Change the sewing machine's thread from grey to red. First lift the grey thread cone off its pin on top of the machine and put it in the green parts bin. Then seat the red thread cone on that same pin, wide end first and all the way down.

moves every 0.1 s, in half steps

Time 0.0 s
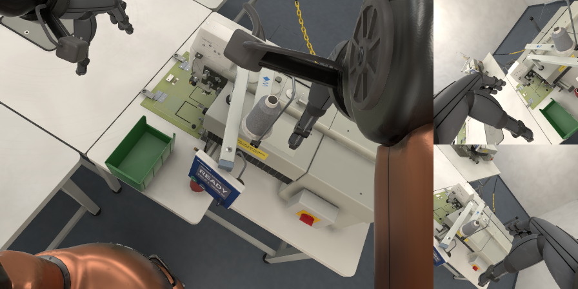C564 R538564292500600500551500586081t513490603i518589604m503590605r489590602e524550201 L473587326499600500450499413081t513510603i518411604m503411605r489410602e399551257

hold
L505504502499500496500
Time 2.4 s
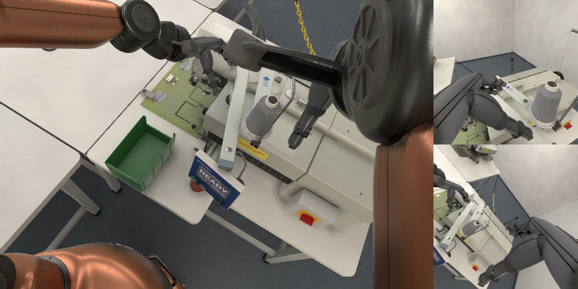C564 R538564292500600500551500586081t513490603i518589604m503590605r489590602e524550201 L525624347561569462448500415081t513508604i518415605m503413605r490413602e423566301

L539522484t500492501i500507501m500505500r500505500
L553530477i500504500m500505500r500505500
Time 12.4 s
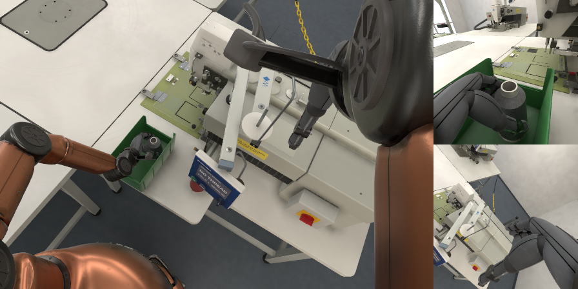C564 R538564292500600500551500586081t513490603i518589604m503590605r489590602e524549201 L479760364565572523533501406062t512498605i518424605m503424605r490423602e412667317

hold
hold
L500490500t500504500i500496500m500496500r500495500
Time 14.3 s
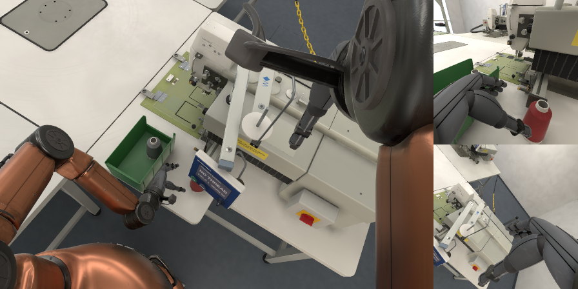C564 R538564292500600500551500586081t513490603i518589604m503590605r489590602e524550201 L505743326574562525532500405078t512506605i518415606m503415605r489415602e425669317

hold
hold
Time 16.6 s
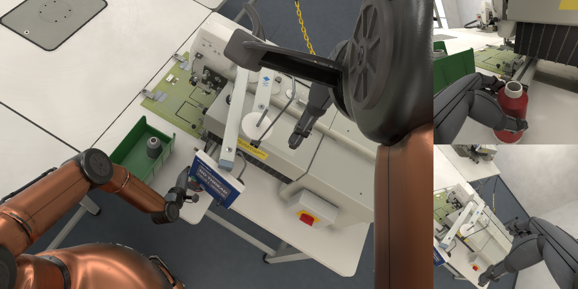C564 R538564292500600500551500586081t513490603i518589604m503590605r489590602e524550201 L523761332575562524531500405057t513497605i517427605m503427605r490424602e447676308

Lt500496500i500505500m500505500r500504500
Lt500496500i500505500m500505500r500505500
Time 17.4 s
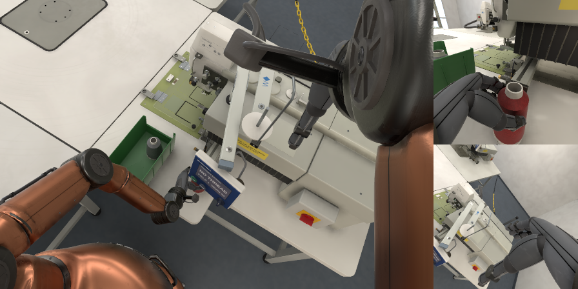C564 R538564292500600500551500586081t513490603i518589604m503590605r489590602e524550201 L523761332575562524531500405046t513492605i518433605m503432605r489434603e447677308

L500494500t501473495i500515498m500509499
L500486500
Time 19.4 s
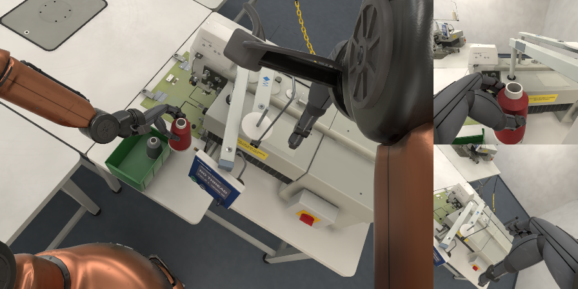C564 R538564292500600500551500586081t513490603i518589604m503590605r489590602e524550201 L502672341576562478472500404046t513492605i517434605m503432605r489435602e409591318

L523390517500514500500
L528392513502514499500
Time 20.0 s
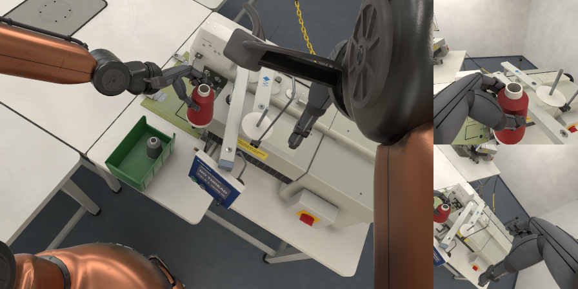C564 R538564292500600500551500586081t513490603i518589604m503590605r489590602e524550201 L514638343572562467458500409046t513492605i517434605m503432605r489435602e407576308

L556404497500512500500
L563404497500512500500
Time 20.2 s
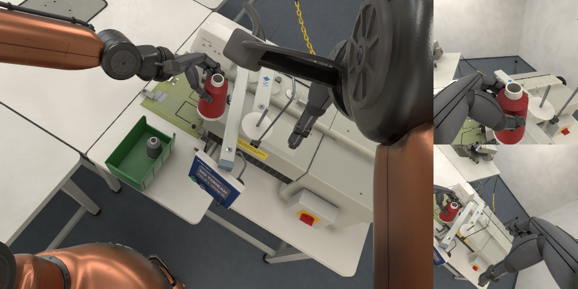C564 R538564292500600500551500586081t513490603i518589604m503590605r489590602e524550201 L521627343570562464454500411046t512492604i517434605m503432605r489435602e409574307

L566412495501510497500
L568418493501510497500
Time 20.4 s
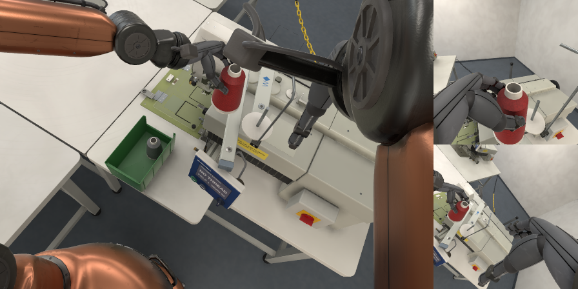C564 R538564292500600500551500586081t513490603i518589604m503590605r489590602e524550201 L528618342569562462451501413046t512492604i517434605m503432605r489435602e414573307

L557432494500508500500
L539454496500506500500
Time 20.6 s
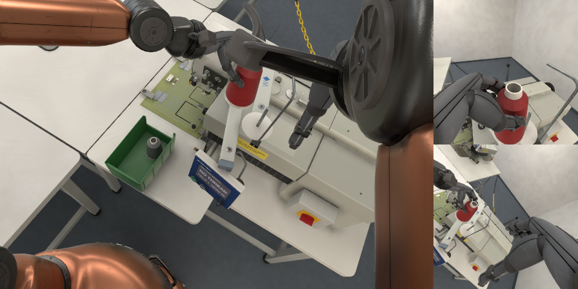C564 R538564292500600500551500586081t513490603i518589604m503590605r489590602e524550201 L534611342567562459448500414046t512492604i517434605m503432605r489435602e419572307

L521474499
L506488500
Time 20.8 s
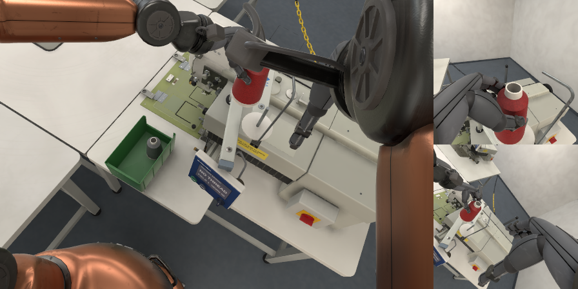C564 R538564292500600500551500586081t513490603i518589604m503590605r489590602e524550201 L536609342567562459448500415046t512492604i517434605m503432605r489435602e421573307

hold
hold
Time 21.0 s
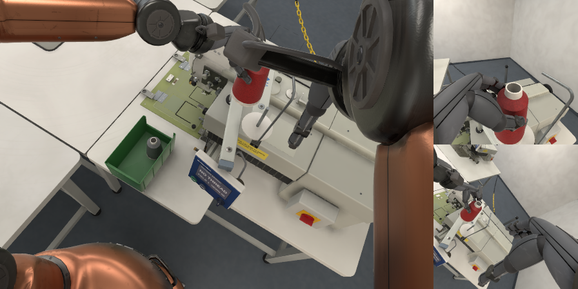C564 R538564292500600500551500586081t513490603i518589604m503590605r489590602e524550201 L536609342567562459448501415046t512492604i517434605m503432605r489435602e421572307

hold
L506500498
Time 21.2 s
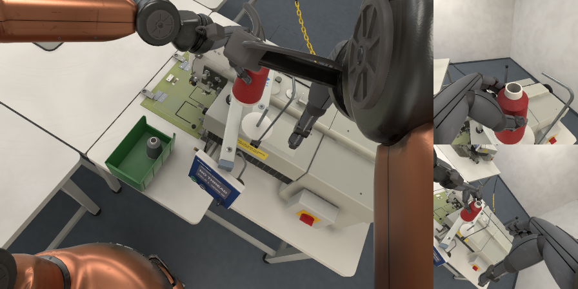C564 R538564292500600500551500586081t513490603i518589604m503590605r489590602e524550201 L536609342567562459448501415046t512492604i517434605m503432605r489435602e421572307

L514502497
L523504494499502503500
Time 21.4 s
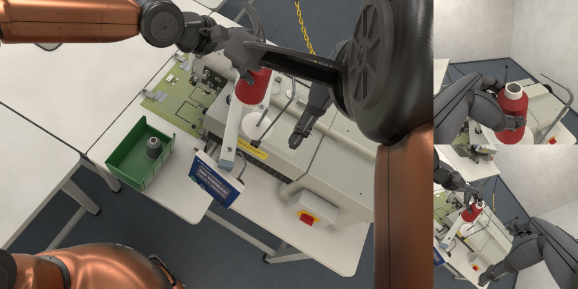C564 R538564292500600500551500586081t513490603i518589604m503590605r489590602e524550201 L538610341567562459447500415046t512492604i517434605m503432605r489435602e423573307

L533504490
L534502488501500502500
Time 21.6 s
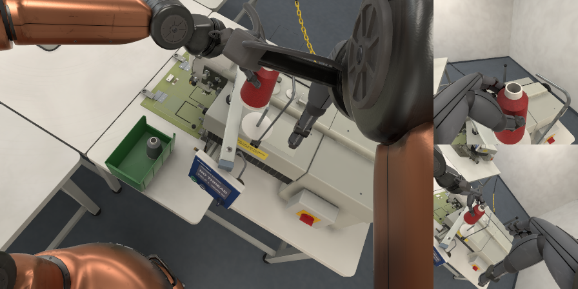C564 R538564292500600500551500586081t513490603i518589604m503590605r489590602e524550201 L542610340566562458447499415046t512492604i517434605m503432605r489435602e426573308

L532500484
L530498483
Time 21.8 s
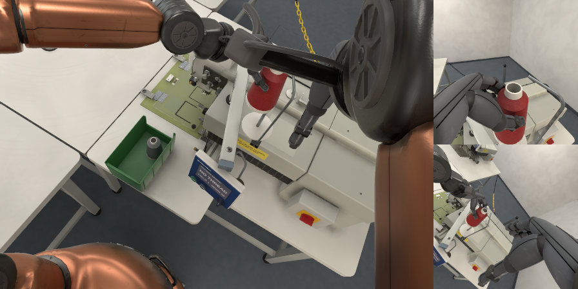C564 R538564292500600500551500586081t513490603i518589604m503590605r489590602e524550201 L545611339566563458447500415046t512492604i517434605m503432605r489435602e429572307

L525500482
L521500486
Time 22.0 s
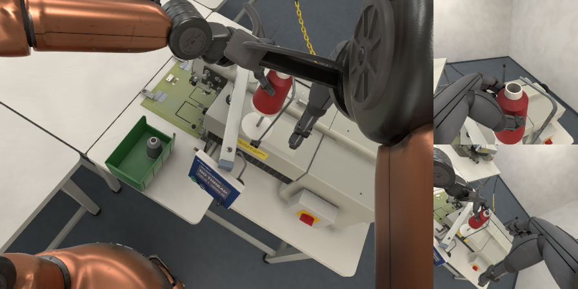C564 R538564292500600500551500586081t513490603i518589604m503590605r489590602e524550201 L548611337566563458447500415046t512492604i517434605m503432605r489435602e432572306

L512498491
L505498496
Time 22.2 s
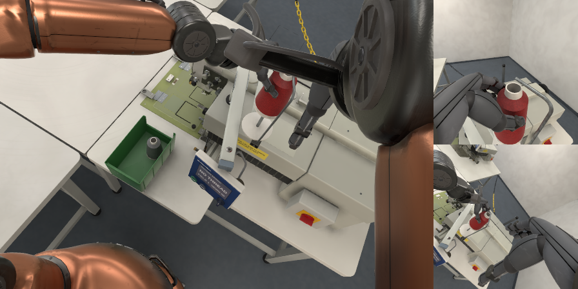C564 R538564292500600500551500586081t513490603i518589604m503590605r489590602e524550201 L549611336566563459447500415046t512492604i517434605m503432605r489435602e433571306

hold
hold
hold
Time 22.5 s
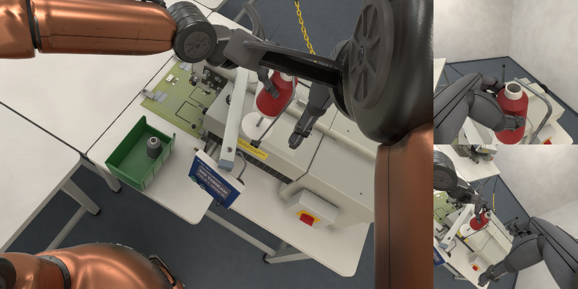C564 R538564292500600500551500586081t513490603i518589604m503590605r489590602e524550201 L549611336566563459447500415046t512492604i517434605m503432605r489435602e434571306

L498502501
L498508501498500501500t502473495r501503500
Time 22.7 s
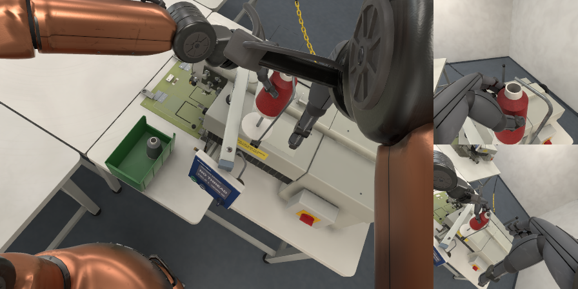C564 R538564292500600500551500586081t513490603i518589604m503590605r489590602e524550201 L549611336566563458447499415046t512492604i517434605m503432605r489435602e433571306

L500518500
L500528500
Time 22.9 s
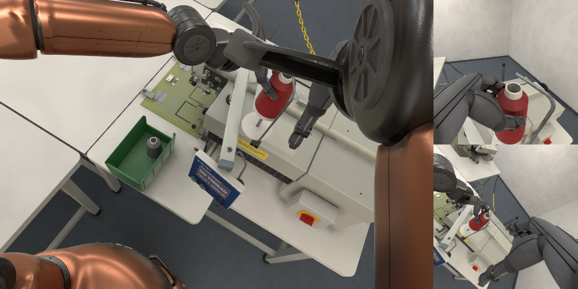C564 R538564292500600500551500586081t513490603i518589604m503590605r489590602e524550201 L549614336566563458447499415046t512492604i517434605m503432605r490435602e434572306

L500544500
L500556500
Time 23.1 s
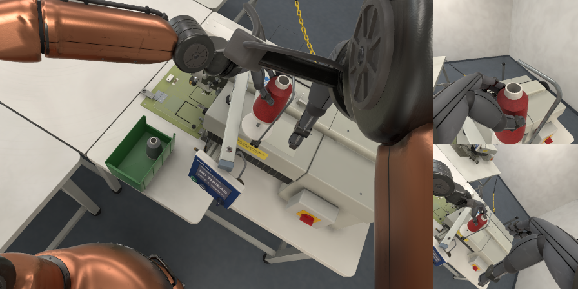C564 R538564292500600500551500586081t513490603i518589604m503590605r489590602e524550201 L549619336566563458447499415046t512492604i517434605m503432605r490435602e434573307

L498562501500498500500
L498564501
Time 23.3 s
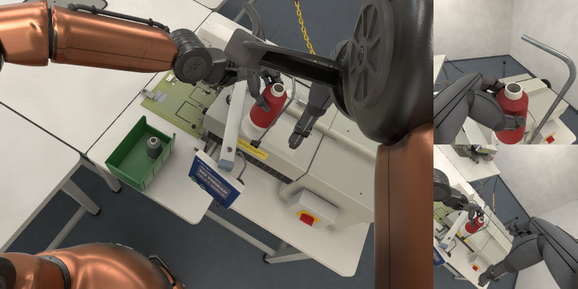C564 R538564292500600500551500586081t513490603i518589604m503590605r489590602e524550201 L549626336566563459448499415046t512492604i517434605m503432605r490435602e435575309

L499556498
L500540500
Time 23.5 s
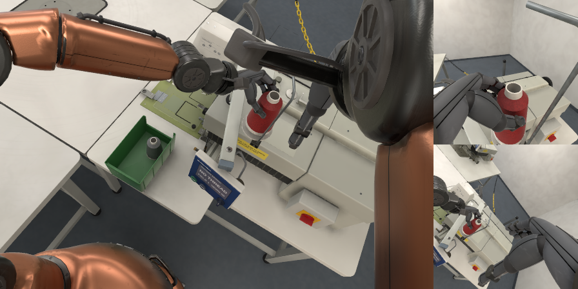C564 R538564292500600500551500586081t513490603i518589604m503590605r489590602e524550201 L549632336566563459448499415046t512492604i517434605m503432605r490435602e436577310

L499524498
L499512498
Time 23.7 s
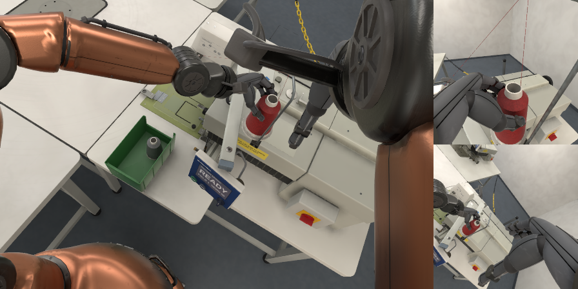C564 R538564292500600500551500586081t513490603i518589604m503590605r489590602e524550201 L549634336566563458448499415046t512492604i517434605m503432605r490435602e437578311

L500504500
hold
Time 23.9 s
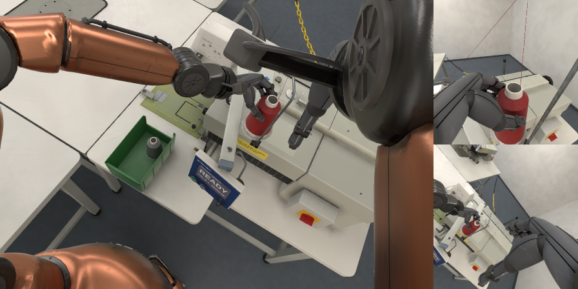C564 R538564292500600500551500586081t513490603i518589604m503590605r489590602e524550201 L549635336566563459448499415046t512492604i517434605m503432605r490435602e437578311

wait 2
L500502500t501479497i500511498m500507498r500502500
Lt500493500i500504500m500502500r500501500
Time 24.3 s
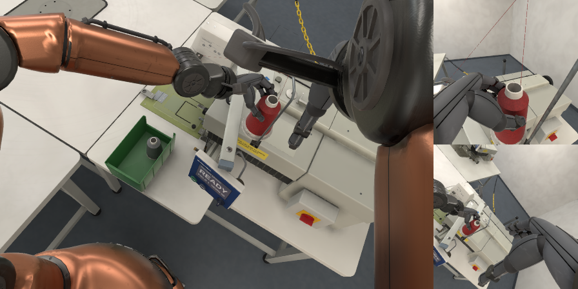C564 R538564292500600500551500586081t513490603i518589604m503590605r489590602e524550201 L549635336566563459448499415046t513492604i518434605m503433605r490435602e437578311

Lt500501500i500499500m500499500r500499500
Lt500503500i500497500m500497500r500496500
Lt500504500i500495500m500495500r500494500
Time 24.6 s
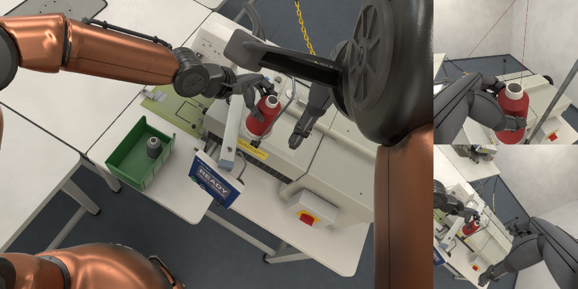C564 R538564292500600500551500586081t513490603i518589604m503590605r489590602e524550201 L549635336566563459448499415050t513494604i518432605m503431605r490434602e437578311

Lt500508500i500489500m500490500r500488500
Lt500505500i500491500m500493500
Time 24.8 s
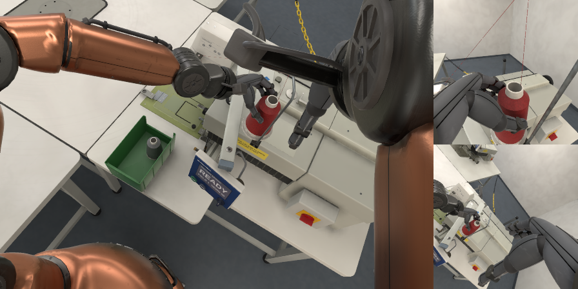C564 R538564292500600500551500586081t513490603i518589604m503590605r489590602e524550201 L549635336566563459448499415058t513498605i518428605m503426606r490428602e437578311

Lt500502500i500495500
L497498499t500501500i500497500m500497500r500496500
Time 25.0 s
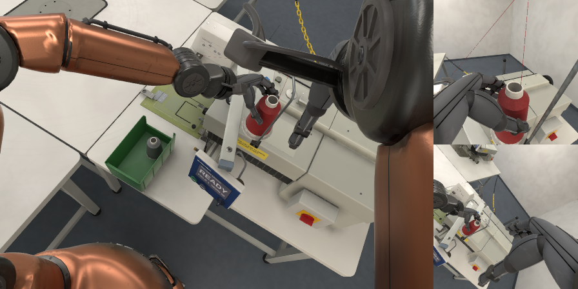C564 R538564292500600500551500586081t513490603i518589604m503590605r489590602e524550201 L549635336566563458448499415065t513500605i518423605m503423605r490423602e437578311

L494498502
L489498506t500505500i500494500m500493500r500493500
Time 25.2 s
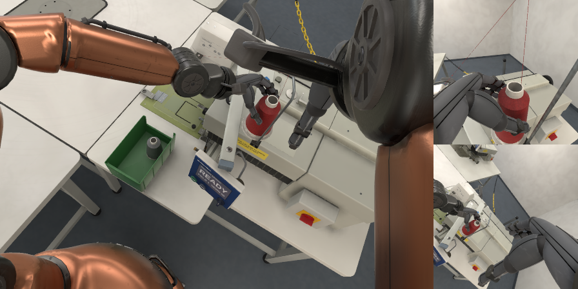C564 R538564292500600500551500586081t513490603i518589604m503590605r489590602e524550201 L549635336566563459448499415067t513501605i518421605m503421606r490421602e436578311

L478496514502500499500t500506500i500493500m500493500r500493500
L463494520i500495500
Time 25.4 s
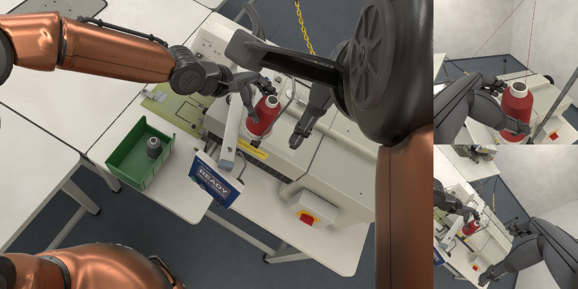C564 R538564292500600500551500586081t513490603i518589604m503590605r489590602e524550201 L547635338566563459448499415076t513505605i518416605m503416606r490416603e434579312

L447490525
L437482527
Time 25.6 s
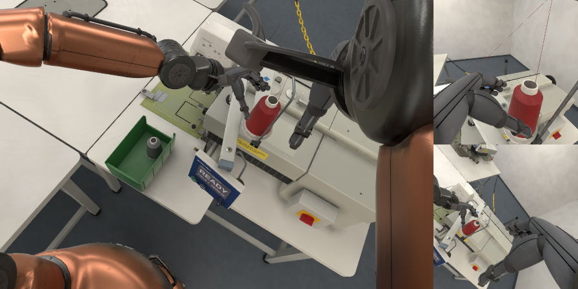C564 R538564292500600500551500586081t513490603i518589604m503590605r489590602e524550201 L541634341566563459448500415080t513507604i518414605m503414606r489414603e429580313

L430476525
L425474523
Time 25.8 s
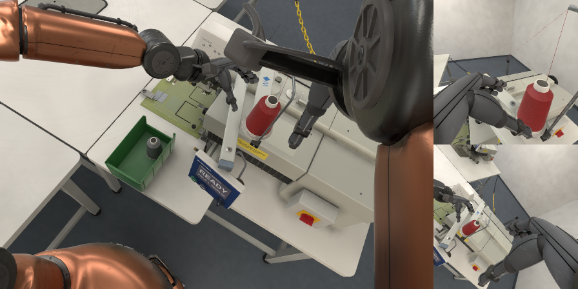C564 R538564292500600500551500586081t513490603i518589604m503590605r489590602e524550201 L534631344566563459448500415080t513507604i518414605m503414606r489414602e421580313

L425472521
L430474517e432512495
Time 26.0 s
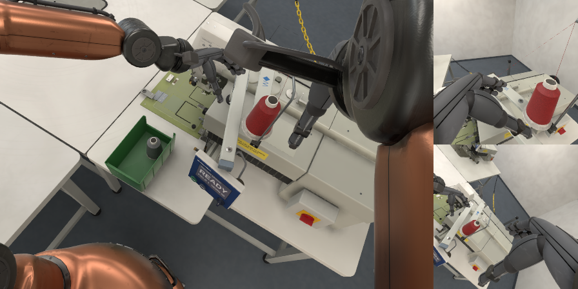C564 R538564292500600500551500586081t513490603i518589604m503590605r489590602e524550201 L525628346566563459448500415080t513507604i518414605m503414606r489414602e413581313

L449480512
L465488510
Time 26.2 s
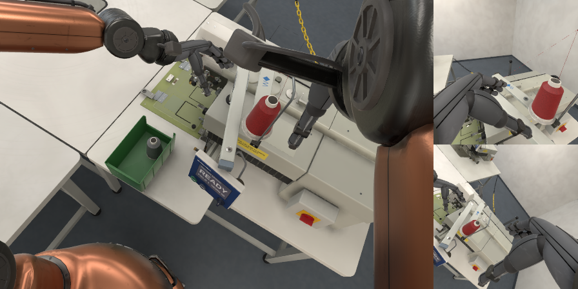C564 R538564292500600500551500586081t513490603i518589604m503590605r489590602e524550201 L519626348566563459448500415080t513507604i518414605m503414606r489414602e407582312

L485492505
hold
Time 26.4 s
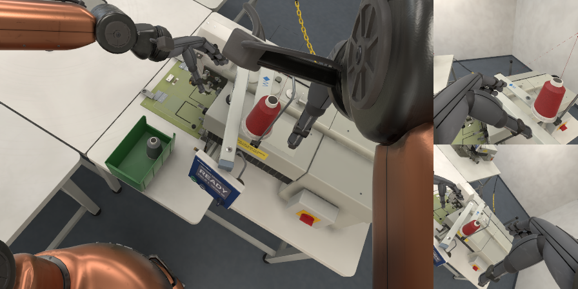C564 R538564292500600500551500586081t513490603i518589604m503590605r489590602e524550201 L517625349566563459448500415080t513507604i518414605m503414606r489414602e405582312

hold
hold
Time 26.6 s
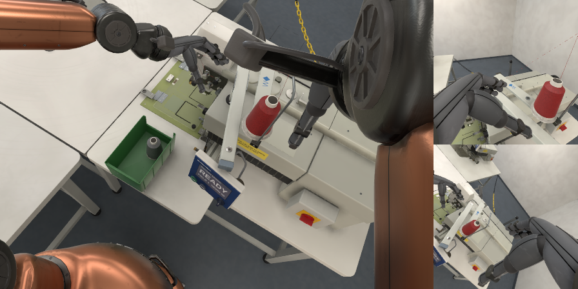C564 R538564292500600500551500586081t513490603i518589604m503590605r489590602e524550201 L517625348566562459448500415080t513507604i518414605m503414606r489414602e405582312

L499500498
hold
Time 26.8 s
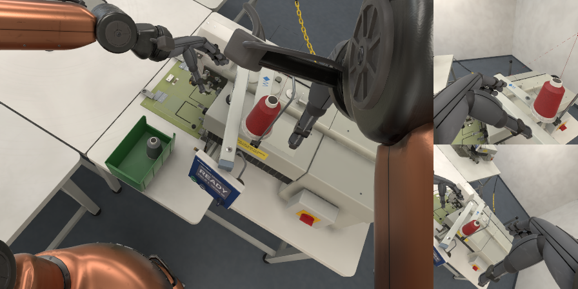C564 R538564292500600500551500586081t513490603i518589604m503590605r489590602e524550201 L517625348566562459448500415080t513507604i518414605m503414606r489414602e405582312

hold
hold
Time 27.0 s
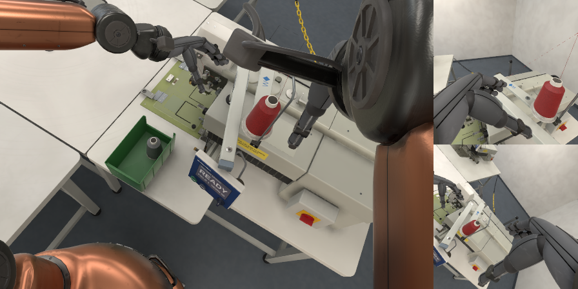C564 R538564292500600500551500586081t513490603i518589604m503590605r489590602e524550201 L517625348566562459448500415080t513507604i518414605m503414606r489414602e405582312

hold
hold
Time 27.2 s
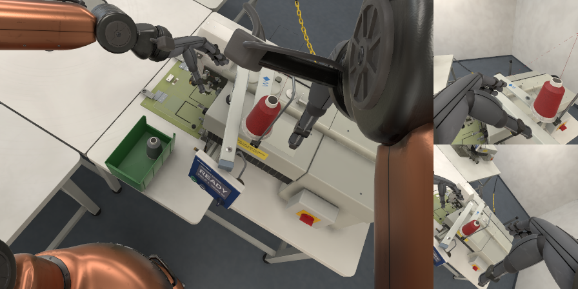C564 R538564292500600500551500586081t513490603i518589604m503590605r489590602e524550201 L517625348566562459448500415080t513507604i518414605m503414606r489414602e405582312

hold
hold
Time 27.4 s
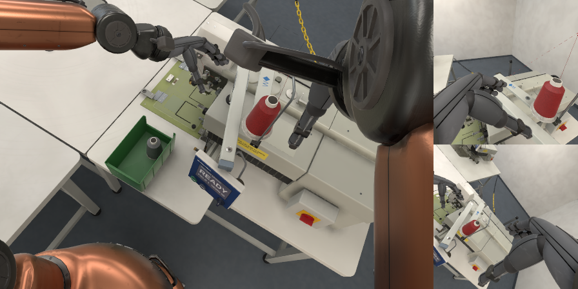C564 R538564292500600500551500586081t513490603i518589604m503590605r489590602e524550201 L517625348566562459448500415080t513507604i518414605m503414606r489414602e405582312

done
